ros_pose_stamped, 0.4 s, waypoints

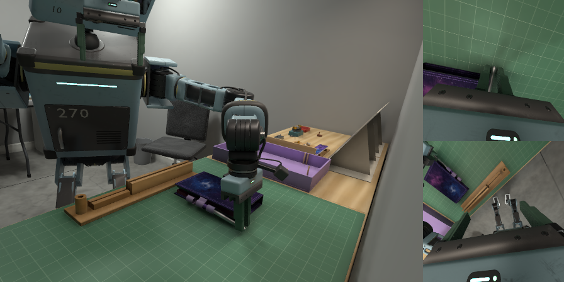R 427 65 358, 0 0 -100, 0 -100 0, 110. L 642 337 21, 12 7 -99, 52 -85 0, 17. Base. Camera 1075 44 359, -88 39 -28, 38 92 10
right_pose: {position: {x: 0.4268, y: 0.0652, z: 0.3585}, orientation: {x: -1.000, y: 0.000, z: -0.001, w: 0.000}}
right_gripper: {position: 0.1100}
left_pose: {position: {x: 0.6415, y: 0.3368, z: 0.0205}, orientation: {x: -0.961, y: -0.269, z: -0.068, w: 0.020}}
left_gripper: {position: 0.0168}
base: {forward: 0.0000, left: 0.0000, turn_left: 0.000}

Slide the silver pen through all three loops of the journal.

right_pose: {position: {x: 0.4267, y: 0.0653, z: 0.3585}, orientation: {x: -1.000, y: -0.001, z: 0.000, w: 0.000}}
left_pose: {position: {x: 0.6639, y: 0.3463, z: 0.0196}, orientation: {x: -0.960, y: -0.269, z: -0.069, w: 0.023}}
base: {forward: -0.0005, left: -0.0003, turn_left: 0.000}
